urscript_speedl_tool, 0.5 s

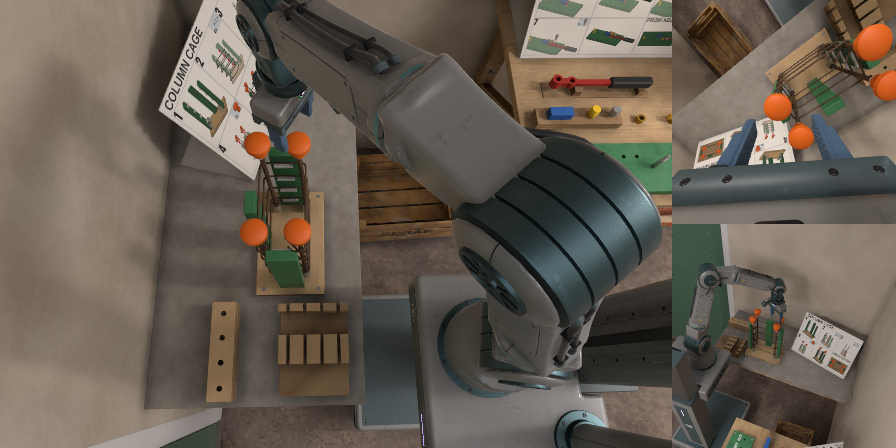R -56 607 358, 0 100 0, -49 0 -87, 62. Base. Camera 1028, 1 95 31, 100 -2 0

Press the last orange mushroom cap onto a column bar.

speedl(in_tool([0.005, 0.010, -0.024, 0.00, 0.00, 0.00]), a=5)
rq_move(111)
set_base([0.000, 0.000, 0.000])
